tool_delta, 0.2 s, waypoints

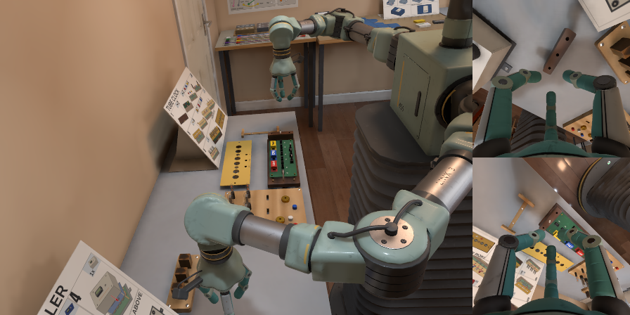R 117 532 1214, 0 100 0, 12 0 -99, 25, tips 0 -20 147, 18 10 146, -18 10 147. L -91 636 443, 0 100 0, -94 0 34, 39, tips 0 29 144, 23 -13 143, -23 -13 143. Base. Camera 732, -6 54 84, 99 11 0

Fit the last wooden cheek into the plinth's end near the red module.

R500500500500500500501t500500500i500500501m501499500 L507516514500500500492t500499500i499501501m501501501 B500500500
